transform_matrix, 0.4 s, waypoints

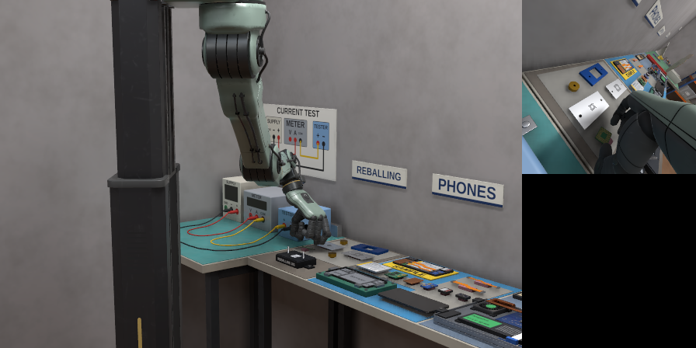R 265 561 21, -13 1 -99, 77 -63 -11, 24, tips 22 26 129, 22 86 130, 8 52 89, -13 48 80. Base. Camera 185 -1596 578, -3 99 -16, 100 3 -1
matrix: 0.621 0.772 -0.133 0.265 0.780 -0.626 0.009 0.561 -0.077 -0.109 -0.991 0.021; gripper: 0.024; thumb: 0.022 0.026 0.129; index: 0.022 0.086 0.130; middle: 0.008 0.052 0.089; ring: -0.013 0.048 0.080
base: 0.000 0.000 0.000

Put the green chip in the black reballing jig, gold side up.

matrix: 0.621 0.773 -0.126 0.267 0.780 -0.626 0.004 0.562 -0.076 -0.101 -0.992 0.005; middle: 0.008 0.052 0.090
